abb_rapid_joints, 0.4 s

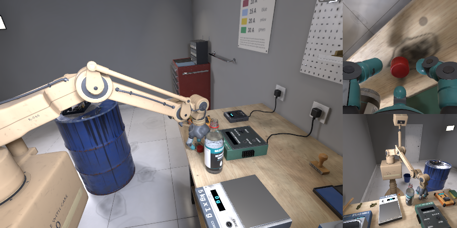R joints -21 77 122 0 90 0, 719 271 42, 0 0 -100, 93 37 0, 57, tips 0 -40 119, 33 19 118, -33 19 118. Torso joints 265. Camera 562 -408 571, 4 89 -45, 99 -10 -10
MoveAbsJ [-21.5,77.5,122.3,-0.1,89.9,-0.2], vmax, fine, tool0;
g_MoveTo 56.9;
Set_thumb [0.0,-40.0,118.6];
Set_index [33.3,19.2,118.2];
Set_middle [-33.0,19.1,118.2];
Set_torso [265.1];

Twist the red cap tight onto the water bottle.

MoveAbsJ [-21.5,80.5,123.1,-0.1,89.9,-0.2], vmax, fine, tool0;
g_MoveTo 41.8;
Set_thumb [0.0,-32.2,119.7];
Set_index [25.1,14.6,119.5];
Set_middle [-25.9,15.0,119.5];
